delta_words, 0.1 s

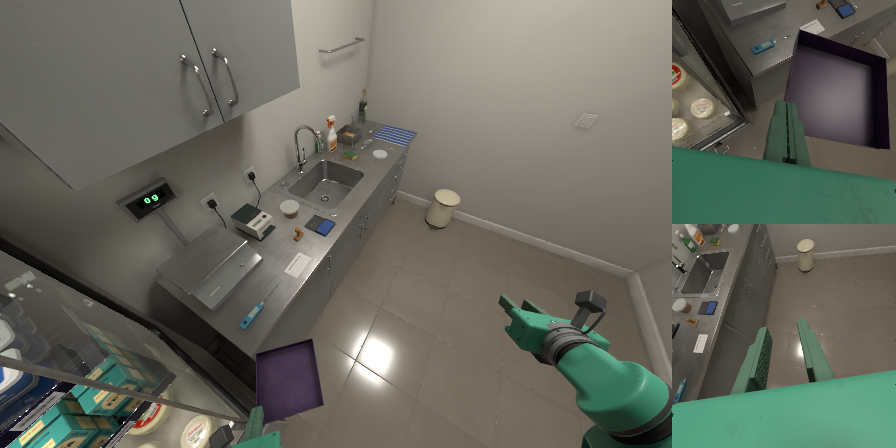R 380 467 201, 19 60 78, 97 0 -24, 34. L -166 619 30, -18 69 70, 97 0 25, 0. Base. Camera 1141, 0 74 67, 100 0 0

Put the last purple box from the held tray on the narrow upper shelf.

R right 0 tipaway 0 L right 0 B553470500
